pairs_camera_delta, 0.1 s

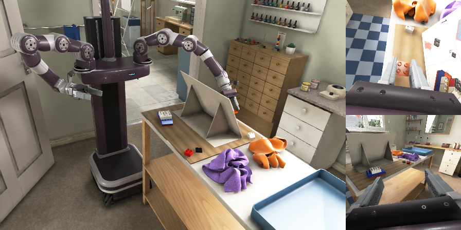R -408 -104 1285, 94 26 -22, -29 26 -92, 94. L 363 -34 1459, 30 91 -28, -90 18 -39, 31. Base. Camera 1549, 5 -87 -49

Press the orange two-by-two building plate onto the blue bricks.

R: position x=+0 y=+0 z=+0 | L: position x=-18 y=-50 z=-10 rotation rx=+0.3 ry=+1.3 rz=+1.4 grip=-31 | base forward=+0 left=+0 turn_left=+0.0
